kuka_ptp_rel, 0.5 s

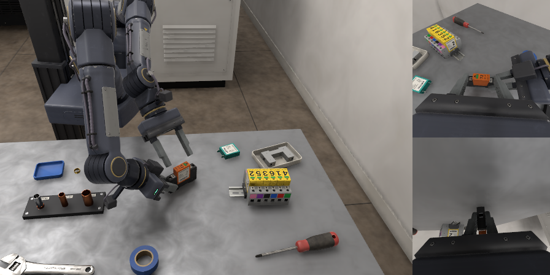R joints 53 34 -22 88 50 71 37, 343 -534 876, 52 48 -71, -68 73 0, 17. L joints -68 85 9 46 -64 33 -116, 361 -494 943, 52 -56 -64, -73 -68 -1, 59. Torso joints 512. Camera 444 -1119 1525, -1 77 -63, 100 5 4

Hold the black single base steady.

R: PTP_REL {A1 4.07, A2 7.92, A3 0.08, A4 -20.18, A5 -0.36, A6 9.98, A7 7.33}
R: GRIP(0.0)
L: PTP_REL {A1 0.34, A2 -6.58, A3 4.58, A4 -1.18, A5 4.03, A6 7.13, A7 -8.13}
